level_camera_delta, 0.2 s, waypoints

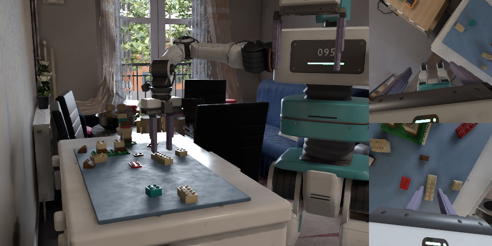R -77 312 1208, -1 100 0, 83 1 55, 46. L 292 32 910, 0 100 0, -88 0 47, 128. Base. Camera 371, 0 19 98, 100 0 0

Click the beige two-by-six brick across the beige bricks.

R500513500500500500500 L500500500 B500500500
